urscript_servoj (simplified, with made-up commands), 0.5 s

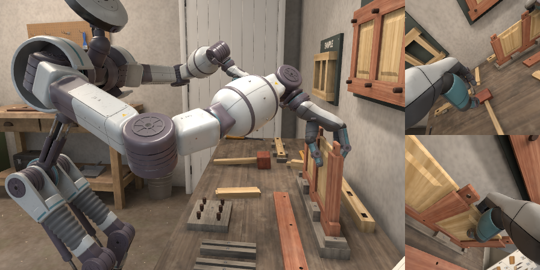R joints 96 31 -59 88 26 -93 36, 901 -195 204, 1 -37 -93, 100 -3 3, 11, tips 21 41 153, 33 71 154, 9 73 155. L joints 105 71 -63 127 64 -81 53, 650 297 308, 2 1 -100, -100 2 -2, 36, tips 21 -30 153, 34 -86 154, 9 -86 154. Torso joints 413. Base. Camera 709 -1045 466, -18 96 -22, 98 18 -2
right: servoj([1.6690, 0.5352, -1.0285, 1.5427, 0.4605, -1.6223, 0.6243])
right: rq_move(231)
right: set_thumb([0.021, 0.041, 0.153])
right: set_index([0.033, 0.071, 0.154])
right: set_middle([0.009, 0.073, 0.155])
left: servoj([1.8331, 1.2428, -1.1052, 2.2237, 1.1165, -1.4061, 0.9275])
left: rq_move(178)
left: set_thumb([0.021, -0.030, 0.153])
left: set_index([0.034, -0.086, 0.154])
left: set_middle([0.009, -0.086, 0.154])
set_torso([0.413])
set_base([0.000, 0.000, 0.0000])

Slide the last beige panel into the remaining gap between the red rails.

right: servoj([1.6674, 0.5352, -1.0294, 1.5433, 0.4597, -1.6227, 0.6251])
right: rq_move(218)
right: set_thumb([0.021, 0.037, 0.154])
right: set_index([0.033, 0.076, 0.154])
right: set_middle([0.009, 0.077, 0.155])
left: set_index([0.033, -0.086, 0.154])
